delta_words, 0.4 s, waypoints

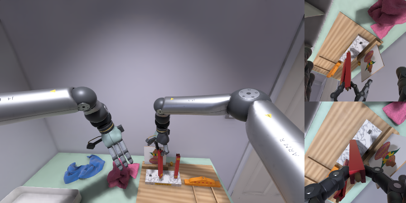R 49 488 444, -1 100 -2, -60 1 80, 12, tips 0 -15 144, 23 89 140, 0 15 146, -23 78 145. L -145 396 367, 26 96 13, -45 0 89, 126, tips 0 76 145, 23 -74 147, 0 -74 147, -23 -74 147. Base. Camera 781, 0 36 93, 100 0 0

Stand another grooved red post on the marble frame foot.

R left 51 down 7 away 26 tipaway 1 cw 32 close 11t500524488i500500500m500464478r500500500 L right 0 B500500500
